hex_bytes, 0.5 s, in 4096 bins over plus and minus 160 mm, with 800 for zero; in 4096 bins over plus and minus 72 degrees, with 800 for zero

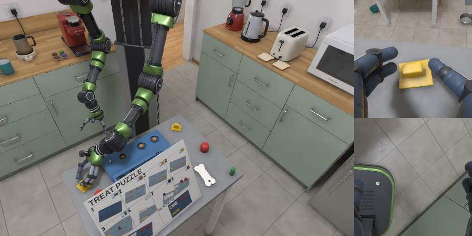R -488 1105 964, -26 92 -28, -95 -29 -6, 126, tips 0 -75 146, 12 74 147, -12 74 147. L -385 923 513, -46 58 -68, -70 23 67, 40, tips 0 29 146, 12 -28 146, -12 -28 147. Base. Camera 1826, 3 71 70, 100 -4 0

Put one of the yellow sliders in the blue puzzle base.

80080080080080080000080080080080080080080080080076981688C80A7FE7F8CDB8007B980080088180180084E7F4800800800
